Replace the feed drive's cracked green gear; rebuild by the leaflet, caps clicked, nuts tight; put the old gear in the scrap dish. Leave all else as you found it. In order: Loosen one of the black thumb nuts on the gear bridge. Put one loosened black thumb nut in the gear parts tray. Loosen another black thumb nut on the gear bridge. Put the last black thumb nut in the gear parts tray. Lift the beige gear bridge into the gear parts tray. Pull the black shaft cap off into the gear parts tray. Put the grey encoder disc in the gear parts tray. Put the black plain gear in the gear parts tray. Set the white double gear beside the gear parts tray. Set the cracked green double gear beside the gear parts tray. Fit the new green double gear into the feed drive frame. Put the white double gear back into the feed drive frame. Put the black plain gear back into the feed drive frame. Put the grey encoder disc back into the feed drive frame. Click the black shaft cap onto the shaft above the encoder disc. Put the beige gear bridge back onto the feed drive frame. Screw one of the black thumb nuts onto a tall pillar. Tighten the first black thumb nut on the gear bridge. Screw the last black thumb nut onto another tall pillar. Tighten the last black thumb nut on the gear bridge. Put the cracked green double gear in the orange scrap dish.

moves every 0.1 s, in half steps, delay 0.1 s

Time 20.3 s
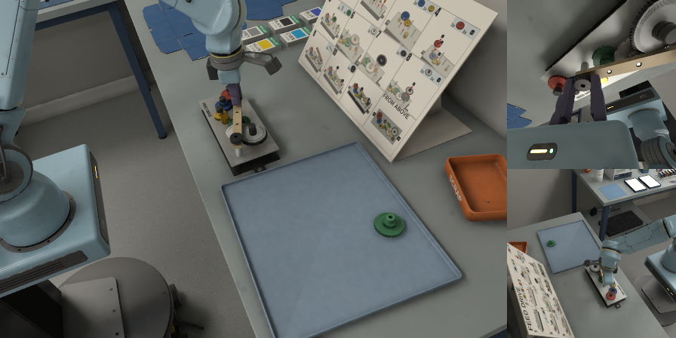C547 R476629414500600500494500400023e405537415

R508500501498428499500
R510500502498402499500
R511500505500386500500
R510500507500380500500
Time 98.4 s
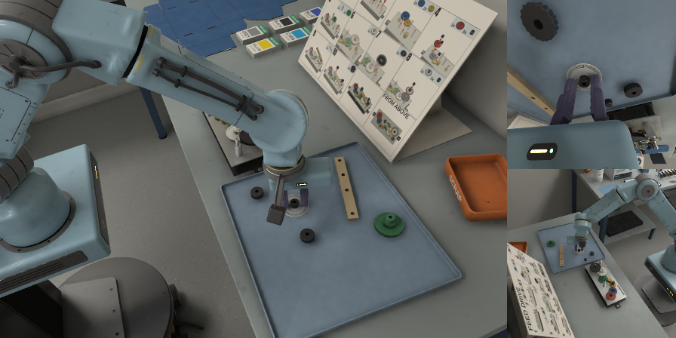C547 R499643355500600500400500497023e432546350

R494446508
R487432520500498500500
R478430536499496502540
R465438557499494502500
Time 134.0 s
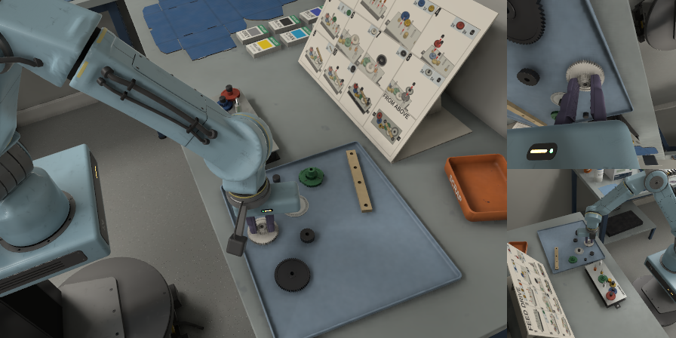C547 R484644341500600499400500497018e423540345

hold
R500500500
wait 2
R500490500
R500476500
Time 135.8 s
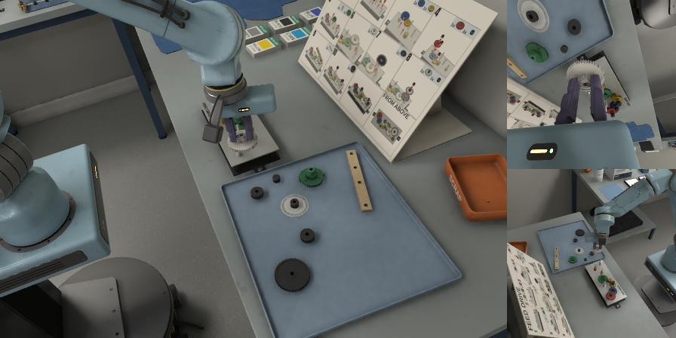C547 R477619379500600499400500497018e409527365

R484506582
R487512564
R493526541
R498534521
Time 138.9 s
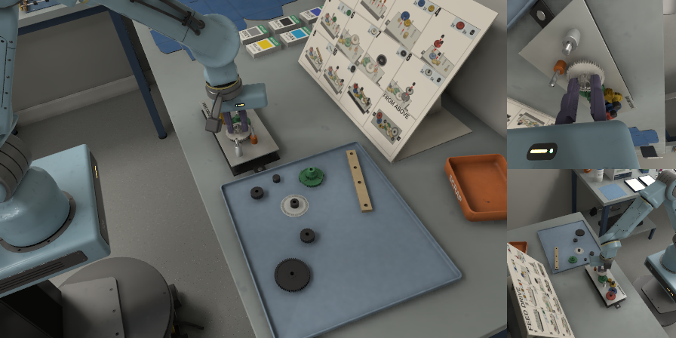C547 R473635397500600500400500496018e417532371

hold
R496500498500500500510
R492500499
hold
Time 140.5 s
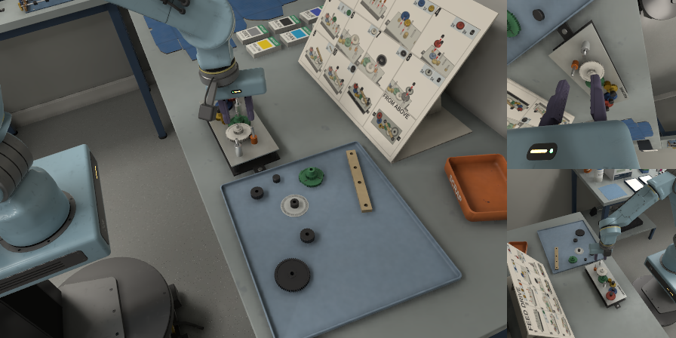C547 R475621386501600500400501495047e409527366

R521502411500496500500
R521502411500494500500
R521500411
R519500410500496500500
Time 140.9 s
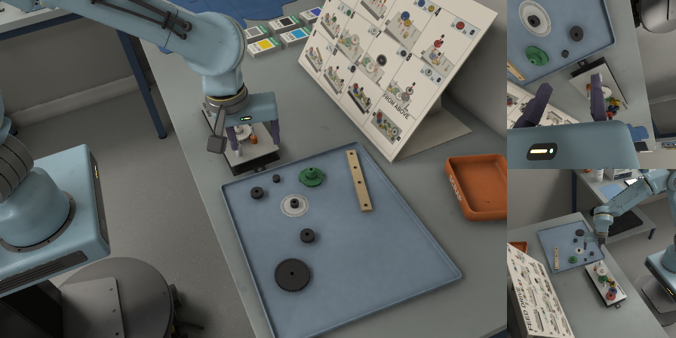C547 R480621367500600500400500492063e410529358

R521502407500494500500
R522510409500494500500
R520518408499494502500
R520532408497494501500
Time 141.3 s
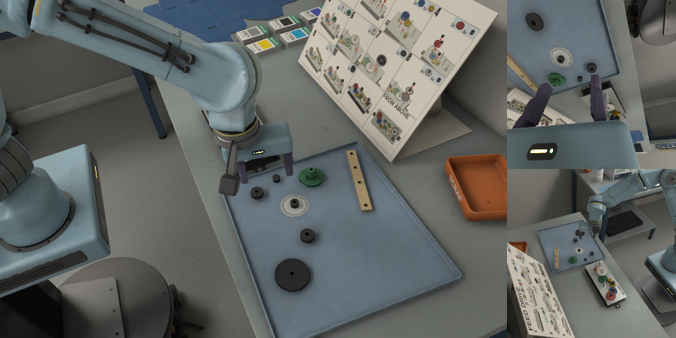C547 R484623347500600500401500487063e414532349

R521540411498496499500
R520550413501496498500
R518556414
R516550428500498500500
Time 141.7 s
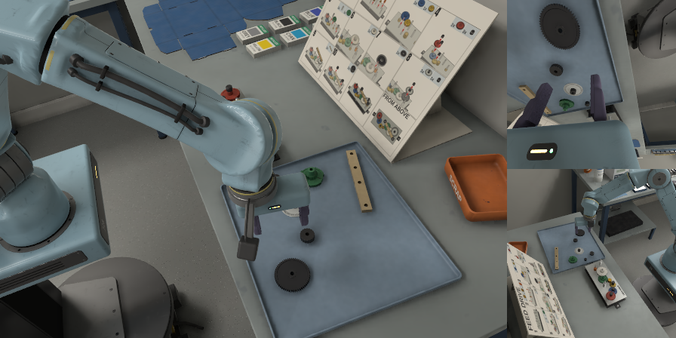C547 R488634328500600501401500485063e420540339

R514540443
R508526462498498499500
R505516478
R502508490
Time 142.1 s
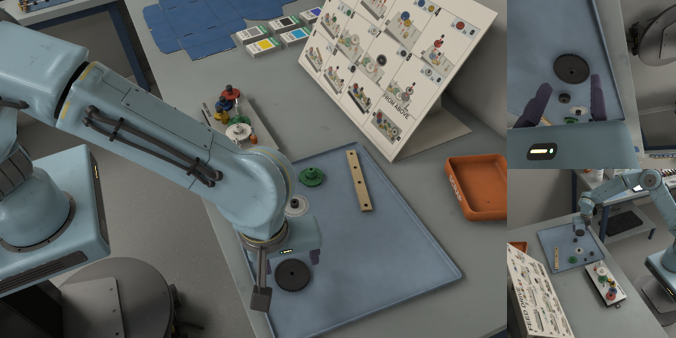C547 R490640319500600500401500483063e423545333

R502502496
hold
hold
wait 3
R500504500
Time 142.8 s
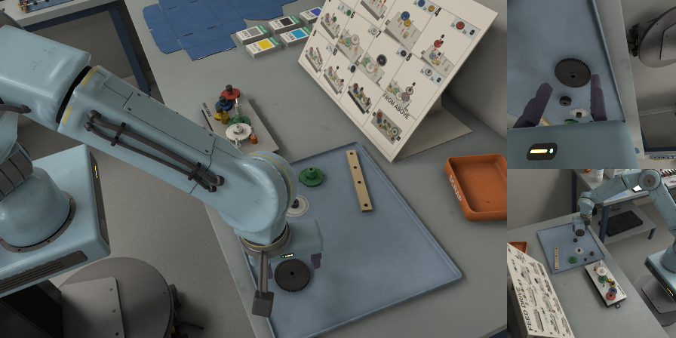C547 R491640319500600500401500483063e424546333

R499510502
R499518502
R500522500
R500520500
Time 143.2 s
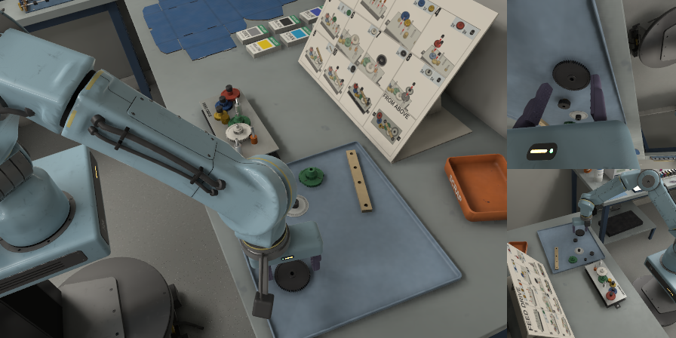C547 R491643319500600500401500483063e424546333

R500514500500498500485
R504506502
R506502501
hold
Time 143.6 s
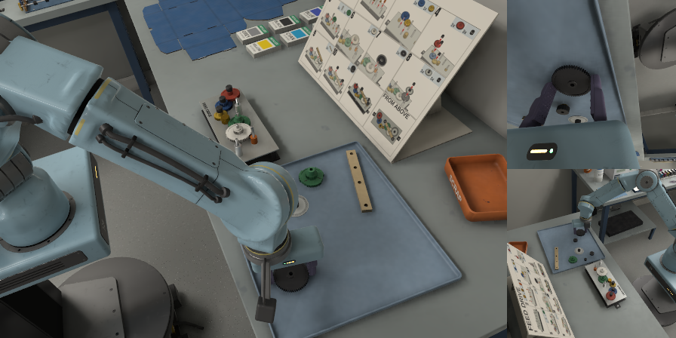C547 R491645319500600500402500482054e426548332

hold
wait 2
R500500500500500500490
hold
hold
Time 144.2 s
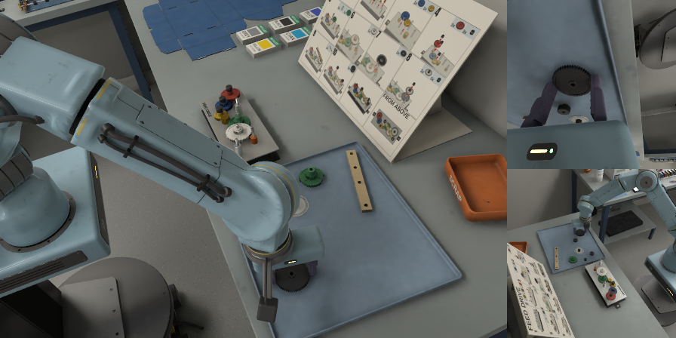C547 R491645319500600500402500482054e426548332

R500492500
R500478500
R499458502
R499442506
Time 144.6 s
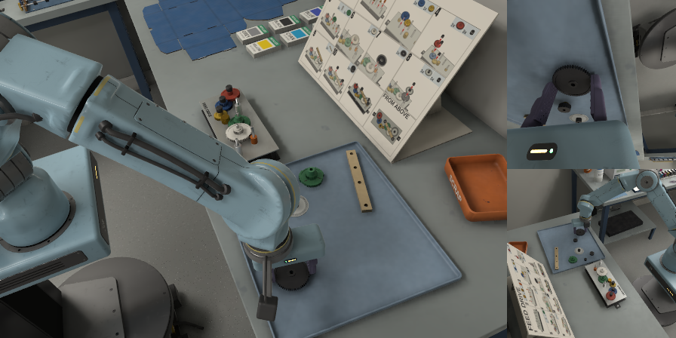C547 R491642319500600500402500482053e424546333

R497432518
R493428536
R489434561
R486444579
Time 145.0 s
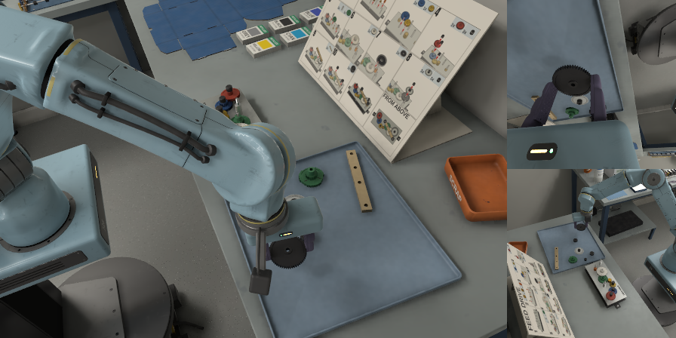C547 R491630323500600500402500483053e420541337

R483464591
R481480599
R481492605502500501500
R480498601
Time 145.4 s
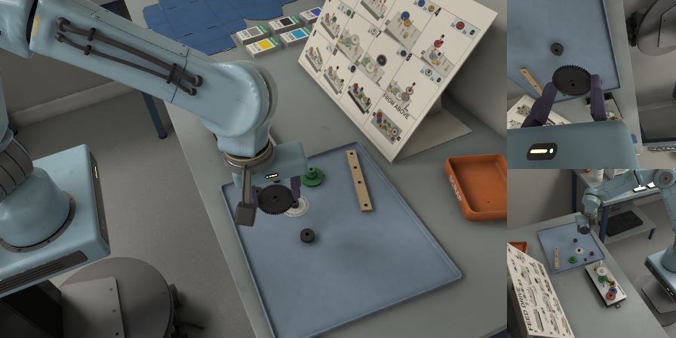C547 R486621345500600500402500483053e414532350

R480500601
R480500602
R480500602
R481500599
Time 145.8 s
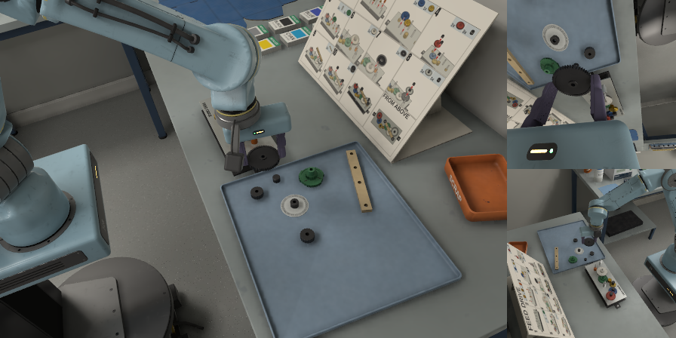C547 R482621366500600500402500483053e412529359

R482500597
R482504586
R486514568
R489522550
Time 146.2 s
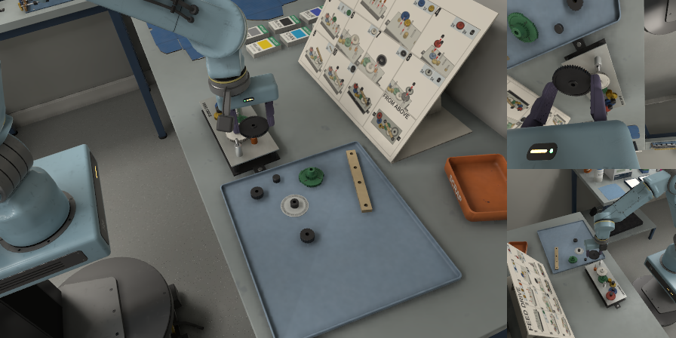C547 R478621386500600500402500483053e412529366

R495524526
R500518511
R501510503
hold
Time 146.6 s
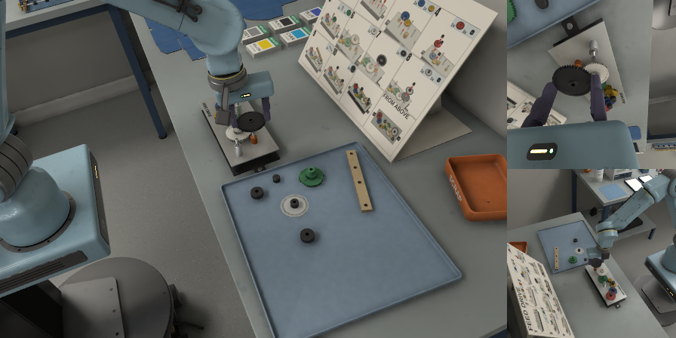C547 R477626391500600500402500483053e413530367

hold
hold
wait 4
R500504500
R499508502
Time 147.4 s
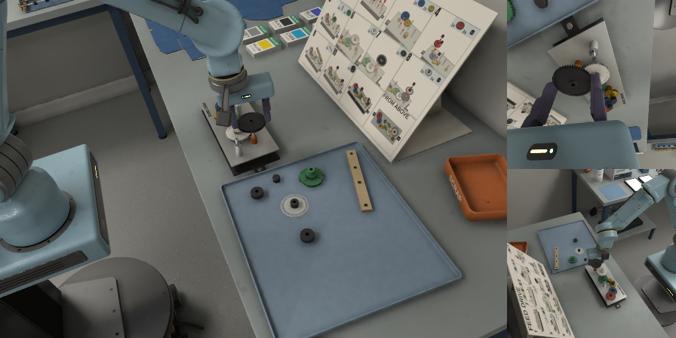C547 R477626391500600500402500483053e414530367

R499510502
R500510500
R501512498
R500512500
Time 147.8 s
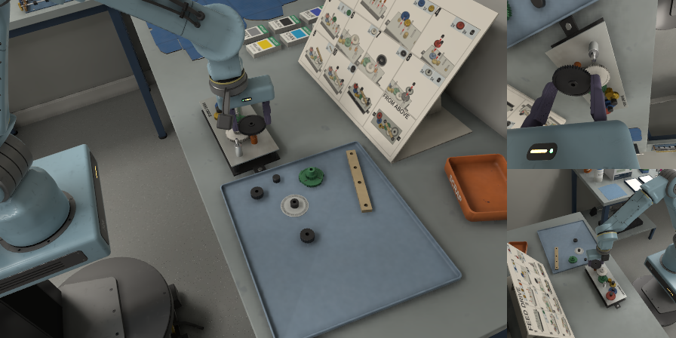C547 R477628391500600500402500483053e415530368

R500510500
R500510500
R500512500
R500512500
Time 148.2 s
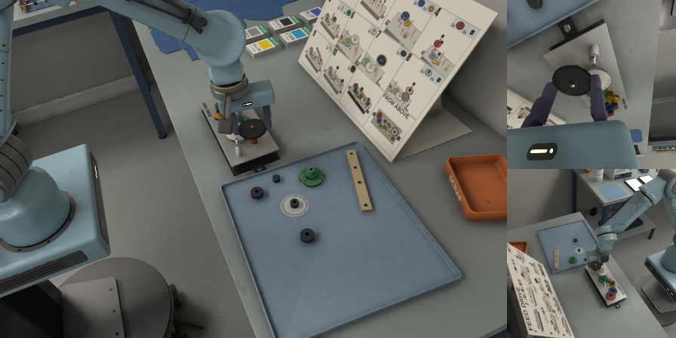C547 R477631391500600500402500483053e416531368

R500510500
R500510500
R500510500
R500512500
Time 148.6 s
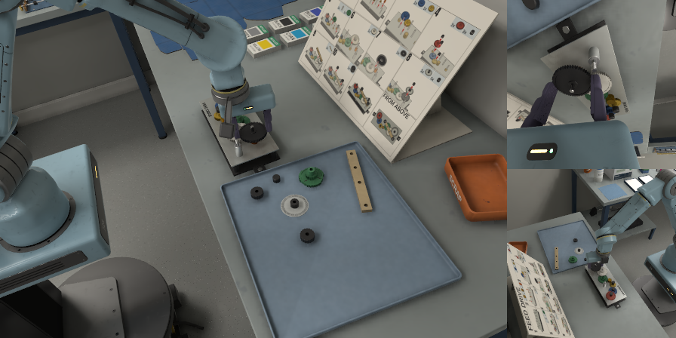C547 R477633391500600500402500483053e417532368

R500512500
R500508500
hold
R500502500
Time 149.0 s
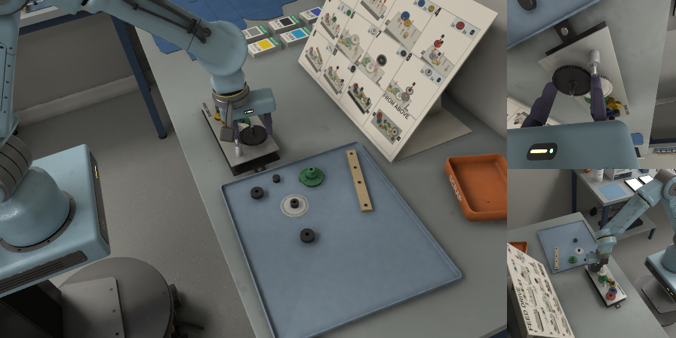C547 R477635391500600500402500483053e418533368

hold
hold
R496502498500500500510
R492500499500500500509
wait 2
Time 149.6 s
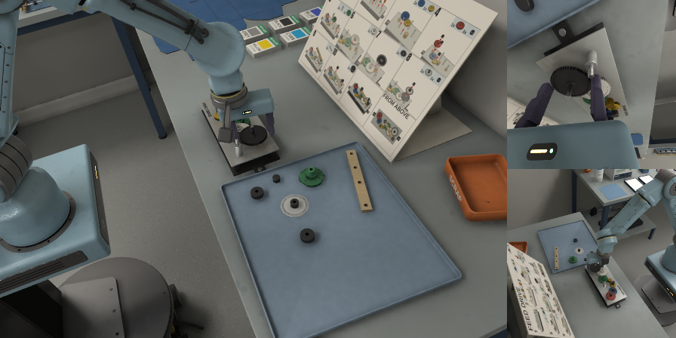C547 R476635391501600500402501483063e417532368

hold
hold
R500492500
R500480500
R500460500
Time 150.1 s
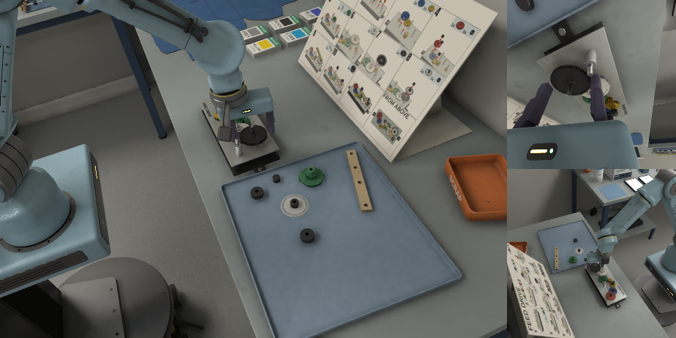C547 R476633391500600500402500483063e416532368

R501446498
R503448493
R508460486500502500460
R520478469500504500500
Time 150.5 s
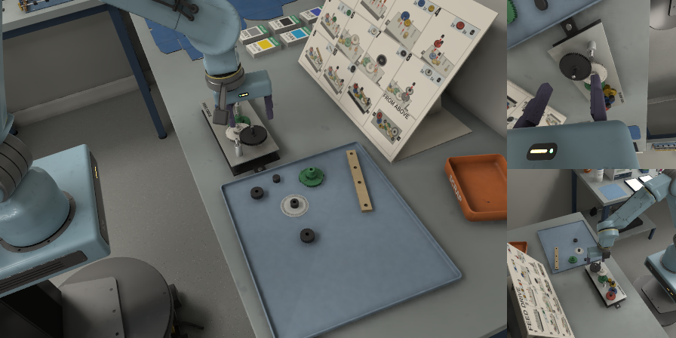C547 R477623390501600500401501483063e411529367

R530492452499506502500
R540502432499508502500
R549508421500508500500e531522459
R553518414500510500500e537528455
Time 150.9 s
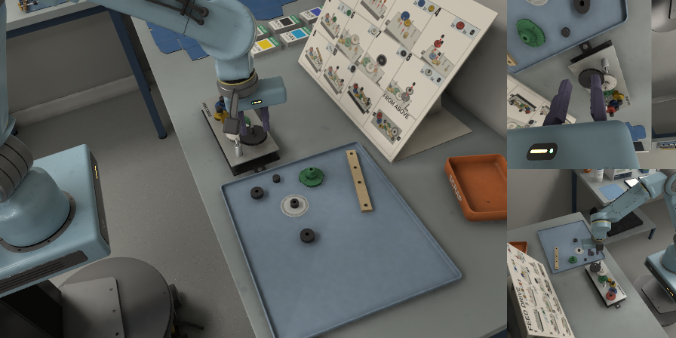C547 R484622379500600500401500488023e414530364

R553530414500510500500e542534459
R549546421500508500500e546540465
R544558428500508500500
R531556448500506500500
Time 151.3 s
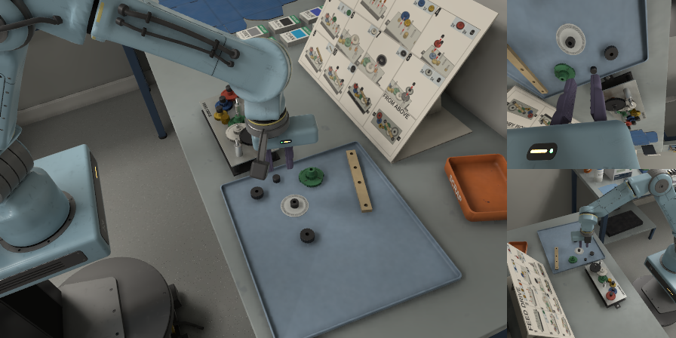C547 R496631359499600500400499495023e426540353

R520546465501504498500
R510532482
R505520493
hold
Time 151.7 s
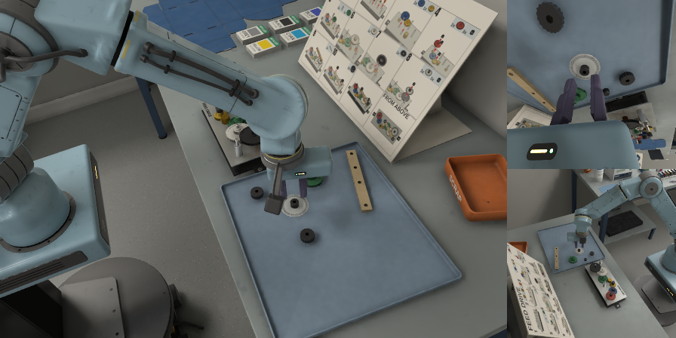C547 R499639354500600501400500497023e430545350

hold
R499500502
hold
hold
hold
